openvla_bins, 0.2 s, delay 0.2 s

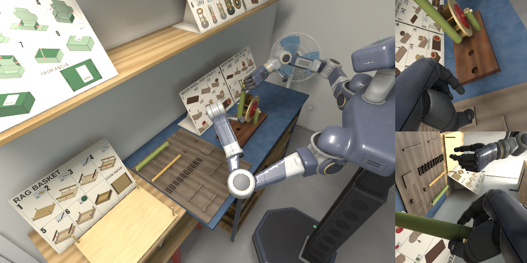R 256 -239 1223, -66 28 69, -43 62 -66, 12, tips 16 27 124, 15 66 125, 7 44 66, -10 41 59, -22 41 54. L 137 3 1113, 3 74 67, -38 63 -68, 15, tips 15 -26 124, 15 -68 125, 6 -43 75, -10 -40 67, -21 -39 60. Base. Camera 990, -2 -74 -67

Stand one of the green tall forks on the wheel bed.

128 145 143 125 118 117 0 129 131 127 129 126 127 128 129 126 128 129 126 128 128 128 128 128 128 128 128 128 39 128 128 128 128 128 128 128 128 128 128 128 128 128 128 128 128 128 128
